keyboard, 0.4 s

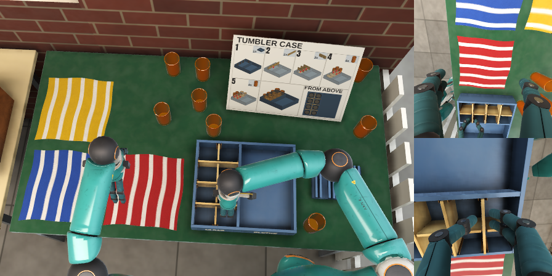R 51 1378 269, -1 100 -5, -5 -5 -100, 20, tips 0 -19 145, 12 18 146, -12 18 146. L -263 1233 324, -1 100 0, 5 0 100, 126, tips 0 75 145, 12 -74 147, -12 -74 147. Base. Camera 1461, -1 94 34, 100 1 0

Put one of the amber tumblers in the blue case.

R> d16 r54 w9 e10 z59 thumb 0 -26 0 index 0 25 0 middle 0 25 0
